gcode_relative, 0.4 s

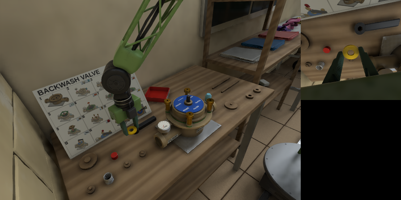R 1042 118 73, -1 0 -100, -72 -70 1, 43. Base. Camera 911 567 529, 7 -82 -57, -99 -1 -11

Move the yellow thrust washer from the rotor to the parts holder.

G91 G1 X23.7 Y7.6 Z-58.0 A0.0 B0.1 C-15.7 S36.7
